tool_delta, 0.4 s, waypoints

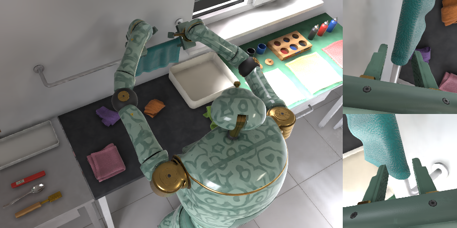R 99 1076 1139, -30 79 54, -37 -62 70, 39. L -99 1070 1033, -17 93 32, 44 36 -82, 40. Base. Camera 1451, 5 83 56, 100 -6 0

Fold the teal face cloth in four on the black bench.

R500500511500500500500 L499500510 B500500500
